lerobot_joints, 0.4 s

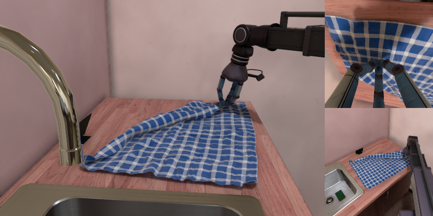R joints 96 102 102 5 -77 -113, -2 -700 46, 5 -24 -97, 96 28 -2, 0, tips 0 -8 148, 5 1 148, -8 5 150. Torso joints 715. Camera 896 -37 369, -63 -71 -30, -75 66 -1
{"j1.pos": 95.8, "j2.pos": 102.4, "j3.pos": 102.4, "j4.pos": 4.5, "j5.pos": -76.6, "j6.pos": -112.5, "grip.pos": 0, "thumb_x.pos": 0.0, "thumb_y.pos": -8.0, "thumb_z.pos": 147.6, "index_x.pos": 5.5, "index_y.pos": 1.4, "index_z.pos": 148.3, "middle_x.pos": -8.5, "middle_y.pos": 4.6, "middle_z.pos": 149.7, "t1.pos": 715.2}

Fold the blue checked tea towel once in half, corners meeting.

{"j1.pos": 95.8, "j2.pos": 102.4, "j3.pos": 102.4, "j4.pos": 4.5, "j5.pos": -76.6, "j6.pos": -112.5, "grip.pos": 0, "thumb_x.pos": 0.0, "thumb_y.pos": 2.3, "thumb_z.pos": 142.4, "index_x.pos": -8.5, "index_y.pos": -5.0, "index_z.pos": 139.5, "middle_x.pos": 8.9, "middle_y.pos": -5.4, "middle_z.pos": 139.6, "t1.pos": 693.3}
